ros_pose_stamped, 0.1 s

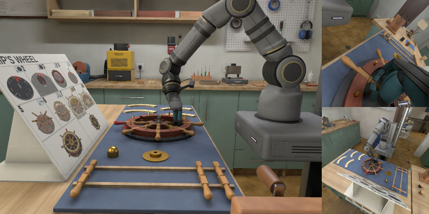R 397 5 28, -12 -6 -99, 1 100 -6, 1, tips 15 28 90, 16 46 92, 6 38 53. Base. Camera 450 808 268, 1 -98 -21, -100 -2 1
pose: {position: {x: 0.3970, y: 0.0047, z: 0.0277}, orientation: {x: -0.008, y: -0.998, z: 0.029, w: 0.058}}
gripper: {position: 0.0007}
thumb: {thumb_x: 0.0150, thumb_y: 0.0282, thumb_z: 0.0901}
index: {index_x: 0.0156, index_y: 0.0456, index_z: 0.0916}
middle: {middle_x: 0.0055, middle_y: 0.0376, middle_z: 0.0529}
base: {forward: 0.0000, left: 0.0000, turn_left: 0.000}

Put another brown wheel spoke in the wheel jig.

pose: {position: {x: 0.3974, y: 0.0048, z: 0.0269}, orientation: {x: -0.008, y: -0.998, z: 0.030, w: 0.057}}
gripper: {position: 0.0033}
thumb: {thumb_x: 0.0149, thumb_y: 0.0261, thumb_z: 0.0903}
index: {index_x: 0.0156, index_y: 0.0476, index_z: 0.0916}
middle: {middle_x: 0.0055, middle_y: 0.0371, middle_z: 0.0536}
